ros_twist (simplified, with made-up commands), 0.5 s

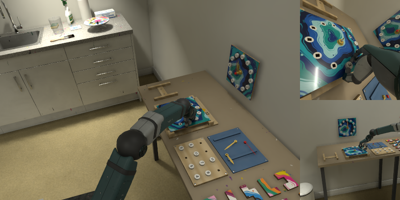R 515 -574 21, 0 0 -100, 63 -78 0, 13, tips 17 27 106, 18 65 108, 7 45 63. Base. Camera -280 -183 872, 77 -18 -61, -29 -95 -9

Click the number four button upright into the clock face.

twist: {linear: {x: -0.027, y: 0.015, z: 0.088}, angular: {x: 0.00, y: 0.00, z: -0.02}}
gripper: {position: 0.020}
thumb: {thumb_x: 0.000, thumb_y: -0.003, thumb_z: 0.000}
index: {index_x: -0.001, index_y: 0.009, index_z: -0.002}
middle: {middle_x: 0.000, middle_y: -0.002, middle_z: 0.020}
cmd_vel: {linear: {x: 0.000, y: 0.000}, angular: {z: 0.000}}
